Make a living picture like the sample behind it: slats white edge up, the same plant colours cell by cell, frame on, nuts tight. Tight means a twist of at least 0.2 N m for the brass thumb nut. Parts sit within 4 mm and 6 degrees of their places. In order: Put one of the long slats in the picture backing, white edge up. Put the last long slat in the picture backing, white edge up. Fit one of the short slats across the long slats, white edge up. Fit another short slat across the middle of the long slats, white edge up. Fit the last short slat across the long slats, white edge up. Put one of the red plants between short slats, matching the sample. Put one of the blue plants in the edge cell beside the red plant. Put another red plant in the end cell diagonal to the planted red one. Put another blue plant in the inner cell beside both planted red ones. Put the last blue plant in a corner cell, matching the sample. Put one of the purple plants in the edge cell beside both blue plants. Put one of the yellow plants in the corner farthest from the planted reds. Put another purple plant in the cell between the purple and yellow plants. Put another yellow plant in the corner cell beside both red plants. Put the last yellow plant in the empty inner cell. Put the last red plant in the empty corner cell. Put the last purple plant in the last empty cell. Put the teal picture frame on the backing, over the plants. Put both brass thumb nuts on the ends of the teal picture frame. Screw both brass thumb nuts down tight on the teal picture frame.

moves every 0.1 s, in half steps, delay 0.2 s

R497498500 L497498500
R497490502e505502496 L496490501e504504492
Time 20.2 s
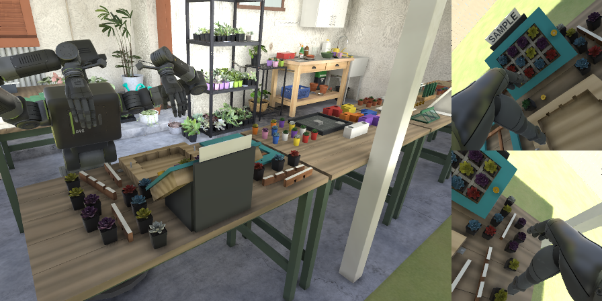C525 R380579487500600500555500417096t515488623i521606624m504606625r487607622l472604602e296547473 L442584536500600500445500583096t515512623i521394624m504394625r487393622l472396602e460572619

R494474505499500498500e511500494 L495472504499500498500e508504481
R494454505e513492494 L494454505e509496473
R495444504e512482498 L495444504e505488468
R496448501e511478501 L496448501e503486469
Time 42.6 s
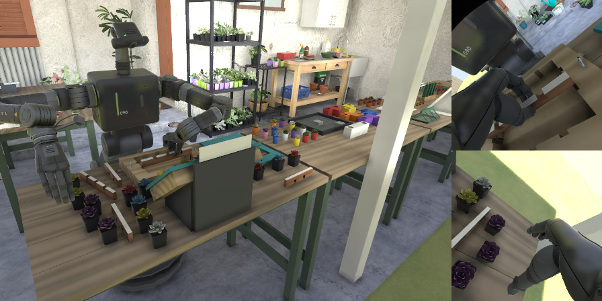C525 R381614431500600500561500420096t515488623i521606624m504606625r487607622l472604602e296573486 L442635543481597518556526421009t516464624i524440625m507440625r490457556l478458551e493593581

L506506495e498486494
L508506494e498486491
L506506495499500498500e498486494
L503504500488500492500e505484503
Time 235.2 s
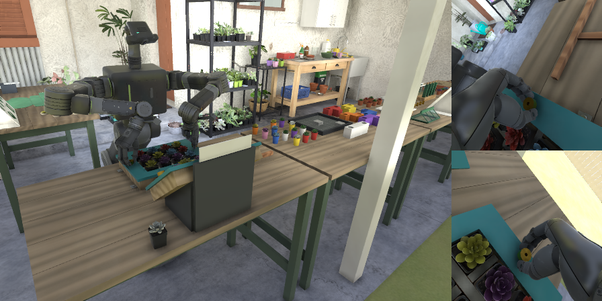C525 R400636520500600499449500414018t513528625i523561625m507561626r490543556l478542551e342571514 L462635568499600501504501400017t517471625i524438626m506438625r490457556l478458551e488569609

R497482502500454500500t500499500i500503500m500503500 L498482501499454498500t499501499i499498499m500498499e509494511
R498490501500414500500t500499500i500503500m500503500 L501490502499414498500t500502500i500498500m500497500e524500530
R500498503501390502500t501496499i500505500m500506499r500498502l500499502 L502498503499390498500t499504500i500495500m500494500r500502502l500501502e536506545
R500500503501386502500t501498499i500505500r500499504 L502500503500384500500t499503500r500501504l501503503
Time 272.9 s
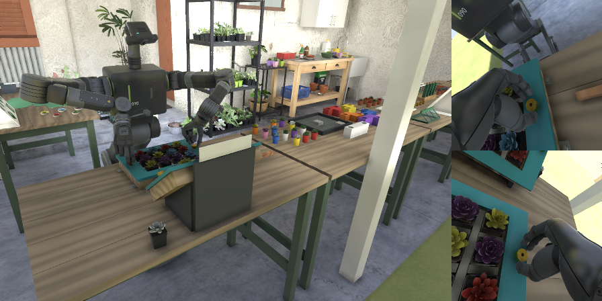C525 R400633521500600500540500408029t515525624i524570626m506569625r490541562l478540556e318562518 L462633568500600500584500445030t515476624i524431625m507431625r490459562l478461556e497567623

R498498501502414499500e448504524 L501498502498414501500r500500502
R500496500500424497500r500500502l500500502 L501498502498424501500r500500502l501500502
R500496500499430498500 L500496503498430501500r500501501
R500498500499432498500l501500501e496512501 L500498503500432500500e505472545
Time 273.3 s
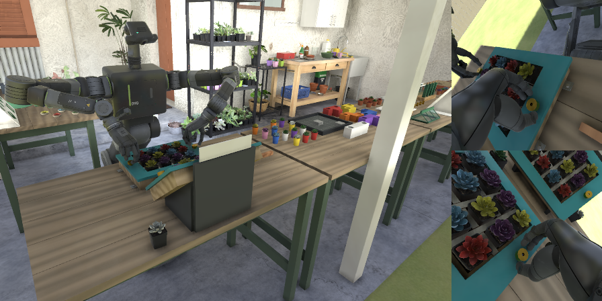C525 R400633521499600500592501460030t515525624i523570626m506569625r490541565l478540558e301564524 L462633568500600500598500517030t515476624i524431625m507431625r490459565l478461557e505565642

R500498500500430500500l501499501e499528493 L498498501500432500500l500500501
R500498500500430500500e510544490 L498498501500430500500
R498498501500432500500e517548486 L498500501500432500500
R500496503500442497500 L498496501500444500500
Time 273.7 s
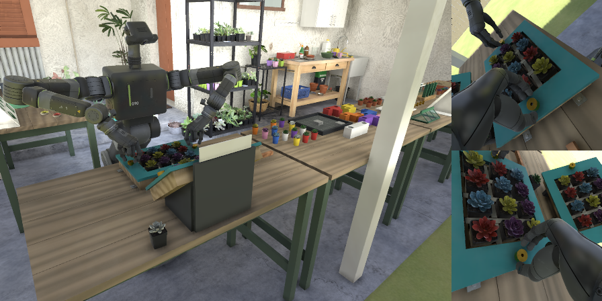C525 R400633521500600500600500501030t515525624i523570626m506569625r490541566l479539559e300566524 L463633568500600500583500556030t515476624i524431625m507431625r490460566l479461559e506561649

R500498503500456497500e520526489 L500498503500458500500
R500498503499464498500 L500496503500464500500
R500500503498466501500 L498498501500466500500e462424474
R500498503498464501500 L498498501500466500500e459428471
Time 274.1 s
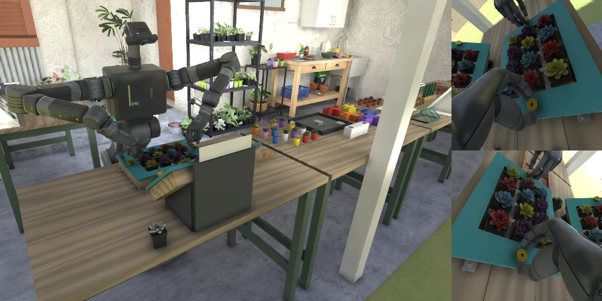C525 R400633520501600500591499542030t515525624i523570626m506569625r490541566l479539560e304574521 L463633568500600500552500585030t515476624i524431625m507431625r490460566l479461560e501547650

R498498501500464500500 L500498503500466500500e469452481
R500498503500462500500 L498500504500462500500e497496500
R501498502500456500500 L498498504500454500500e524538517
R502498503498448501500 L501496502500446500500e540566524
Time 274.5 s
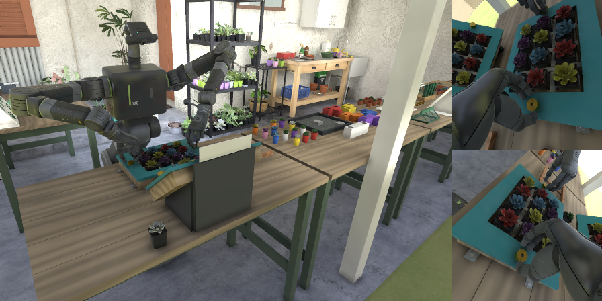C525 R400633521501600500577499563030t515525624i523570626m506569625r490541566l479539560e309575519 L462633568500600501531499595030t515476624i524431625m507431625r490460566l479461560e496537647

R500498503498446501500 L503498500498444501500e537574514
R501496502500438500500 L503498500497438500500e526572494
R498498501500420500500 L500496500499418498500
R498500501498400501500 L500496500500398500500
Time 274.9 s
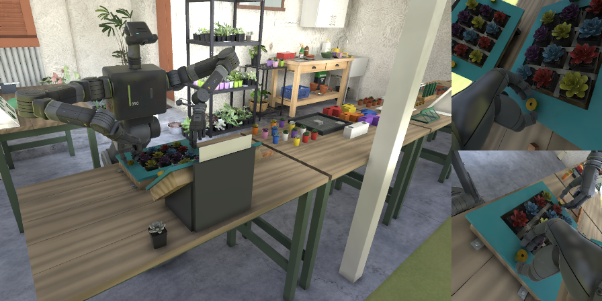C525 R400633521500600500550500586030t515525624i523570626m506569625r490541566l479539560e319576516 L462633568499600500495500600030t515476624i524431625m507431625r490460566l479461560e503551650

R498500501498390501500e598494488 L500498500500388500500e470500398
R500498500498386501500 L498500501500386500500
R500496503498384501500e587486500 L500500503502384499500e450498389
R500498503498384501500e578474504 L498498504502384499500e446494397
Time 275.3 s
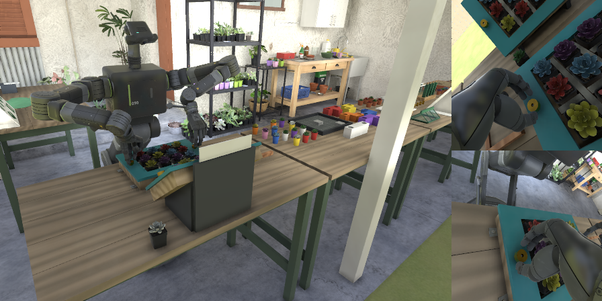C525 R400633521500600500493500600030t515525624i523570626m506569625r490541566l479539560e332576514 L463633568499600500440500580030t515476624i524431625m507431625r490460566l479461560e501553638

R500498503498384501500e570450511 L498498504502382499500e442496411
R500500503500396500500e553452512 L497500502502394499500
R500508503500434500500 L498512501503432500500
R500518503 L500520503
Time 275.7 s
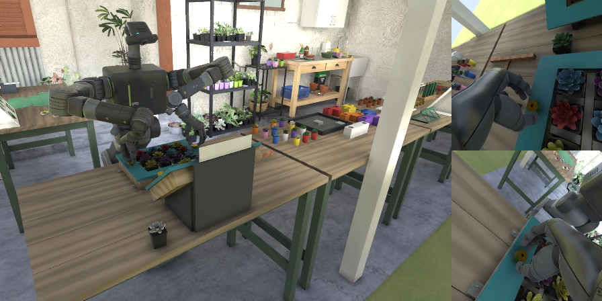C525 R400633521500600500423500564030t515525624i523570626m506569625r490541566l479539560e348570515 L463633567500600499401500512030t515476624i524431625m507431625r490460566l479461560e491553619

R500514500 L500516503
hold
R500500503
hold
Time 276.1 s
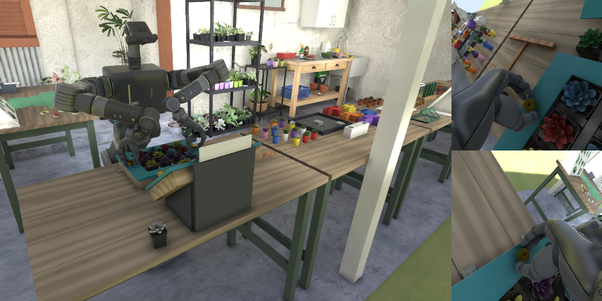C525 R400636520500600500408500539030t515525624i523570626m506569625r490541566l479539560e351568515 L462636568500600500402500482030t515476624i524431625m507431625r490460566l479461560e488556613

hold
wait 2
R500498500 L501498502
hold
hold
